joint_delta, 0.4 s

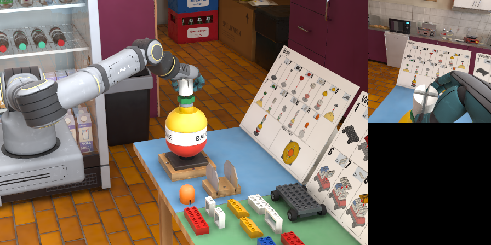R joints 95 81 104 126 -84 44 62, 483 -19 251, 16 58 -80, 97 -22 4, 36, tips 10 14 104, 18 63 106, 4 62 106. Torso joints 516. Base. Camera -53 -1454 805, 32 86 -40, 94 -35 -1

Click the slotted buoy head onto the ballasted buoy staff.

R524517536466568543420513t501492500i500509500m500509500 B500500500
